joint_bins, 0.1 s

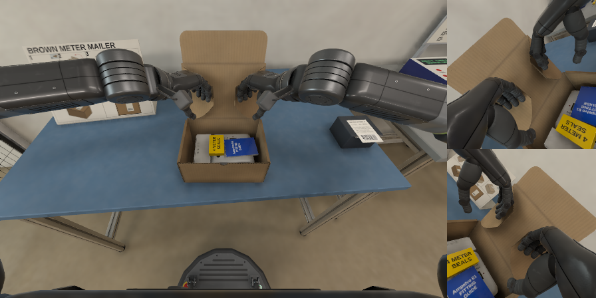R joints 93 48 -81 122 56 -59 51, 479 -72 1086, 26 16 -95, 80 51 30, 52, tips 15 13 125, 22 80 125, 4 79 125, -13 81 122, -28 83 109. L joints 105 47 -96 121 57 -51 57, 481 68 1086, 26 -16 -95, -80 51 -30, 51, tips 15 -13 124, 22 -80 125, 4 -79 125, -13 -81 122, -27 -82 110. Torso joints 310. Base. Head 0 50. Camera 82 0 1395, 62 0 -78, 0 -100 0

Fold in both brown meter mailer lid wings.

126 123 127 117 127 135 123 138 128 128 128 128 128 128 128 128 128 128 128 128 128 128 128 125 123 127 117 126 136 125 136 128 128 128 128 128 128 128 128 128 128 128 128 128 128 128 127 128 128 128 128 128
